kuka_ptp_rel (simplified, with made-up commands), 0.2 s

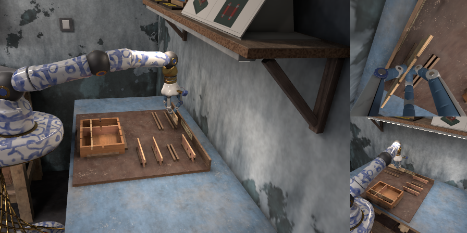R joints 7 71 51 40 -50 77 -156, 719 99 87, 10 1 -100, -100 0 -10, 0, tips 0 -12 146, 5 4 145, -5 4 146. Torso joints 566. Base. Camera 359 -1172 666, 26 87 -42, 96 -26 6

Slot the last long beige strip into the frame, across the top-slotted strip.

PTP_REL {A1 4.64, A2 -5.51, A3 2.75, A4 9.71, A5 -0.12, A6 -0.37, A7 10.13}
GRIP(28.3)
